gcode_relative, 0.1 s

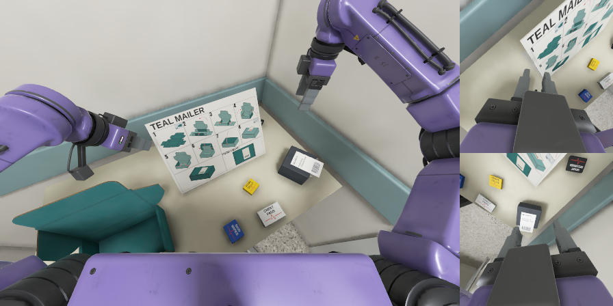R 528 -224 320, -1 0 -100, 99 -16 -1, 68. L 399 254 264, 44 -18 -88, -37 -93 0, 28. Base. Head 0 55. Camera 124 -1 609, 57 0 -82, 0 -100 0

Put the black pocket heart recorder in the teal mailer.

T1 G91 G1 X-0.4 Y0.3 Z-0.1
M100 (base) 21.2 0.4 2.8
